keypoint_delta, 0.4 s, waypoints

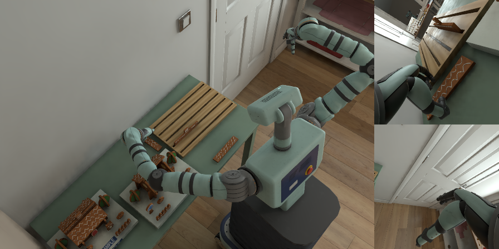R 414 1253 1258, 0 100 0, -21 0 98, 81, tips 13 -10 103, 18 89 104, 3 90 105. L -264 1626 1003, -14 98 16, -64 4 -77, 25, tips 13 -13 91, 13 -66 92, 5 -36 62. Base. Camera 1647, -3 83 55, 100 4 0

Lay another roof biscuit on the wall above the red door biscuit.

R500500500500500500500500500t500500500 L500521500497501497503500504t500500500i500500500m500500499 B500500500
